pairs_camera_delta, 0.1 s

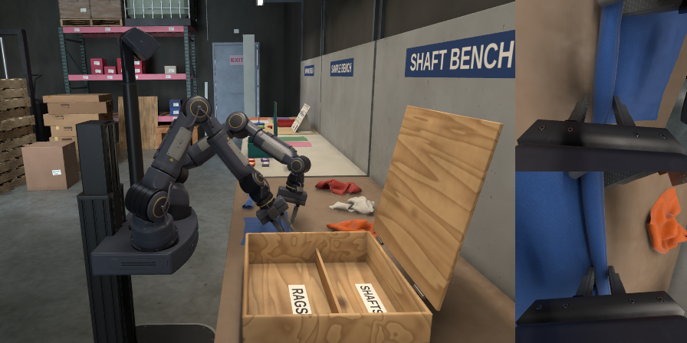R 107 215 1459, 58 80 15, 82 -57 -10, 25. L 111 186 1599, -24 95 22, -97 -23 -7, 44. Base. Camera 1374, -1 -97 -23

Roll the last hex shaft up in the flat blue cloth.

R: position x=-3 y=-3 z=+0 rotation rx=-1.0 ry=+1.6 rz=-8.8 grip=-25 | L: position x=-2 y=-1 z=+0 | base forward=+0 left=+0 turn_left=+0.0
